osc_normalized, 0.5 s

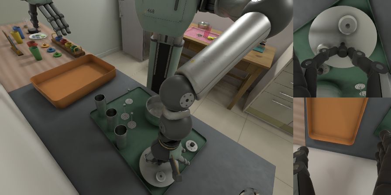R 437 -389 337, 0 0 -100, 0 100 0, 126, tips 0 -75 145, 23 74 147, 0 74 147, -23 74 147. L 652 203 63, 0 0 -100, 50 -86 0, 13, tips 0 18 144, 23 -94 136, 0 -14 146, -23 -94 136. Base. Camera 852 187 560, -67 -21 -71, -36 93 7

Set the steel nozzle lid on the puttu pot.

[-0.002, 0.000, 0.001, 0.000, 0.000, 0.000, -1.00, 0.000, 0.000, 0.000, 0.000, 0.000, 0.000, 0.000, 0.000, 0.000, 0.000, 0.000, 0.000, -0.404, -0.118, 0.498, 0.002, 0.015, 0.001, 1.00, 0.000, 0.000, 0.000, 0.000, 0.043, 0.022, 0.000, 0.000, 0.000, 0.000, 0.043, 0.022, 0.000, 0.000, 0.000]
